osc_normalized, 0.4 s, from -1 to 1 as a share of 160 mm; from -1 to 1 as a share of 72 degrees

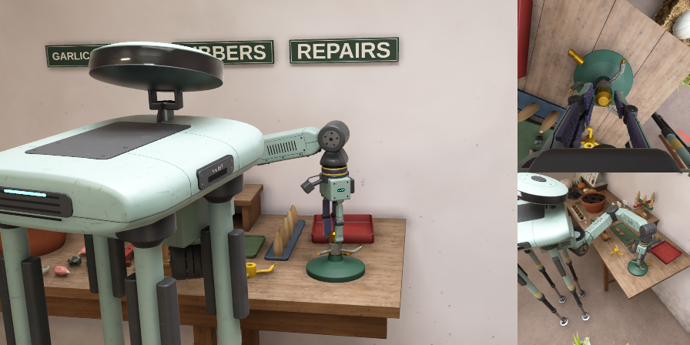R 615 -177 106, 0 0 -100, -76 -65 0, 35. Base. Camera -980 -735 720, 87 42 -26, 42 -91 -4

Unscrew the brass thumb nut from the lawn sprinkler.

[-0.004, 0.001, 0.000, -0.001, 0.002, -0.181, 0.42, 0.000, 0.000, 0.000]
